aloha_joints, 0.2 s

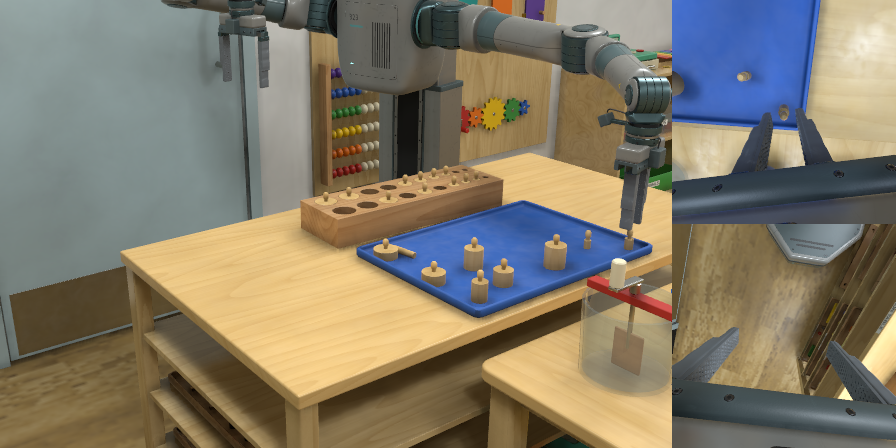R joints 103 32 -84 114 -74 97 -96, 511 -109 1017, 0 0 -100, 0 100 0, 128. L joints 84 81 -93 41 -83 84 -132, 401 900 830, 0 -2 -100, -100 1 0, 34. Torso joints 622. Base. Camera 1993 1497 1432, -70 -62 -35, -66 76 -1
[1.466, 1.421, -1.616, 0.714, -1.456, 1.470, -2.299, 0.26, 1.803, 0.559, -1.469, 1.994, -1.299, 1.691, -1.679, 1.00, 0.622, 0.000, 0.000, 0.000]

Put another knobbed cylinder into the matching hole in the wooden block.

[1.469, 1.422, -1.620, 0.722, -1.466, 1.463, -2.290, 0.26, 1.803, 0.558, -1.469, 1.993, -1.298, 1.691, -1.679, 1.00, 0.622, 0.000, 0.000, 0.000]
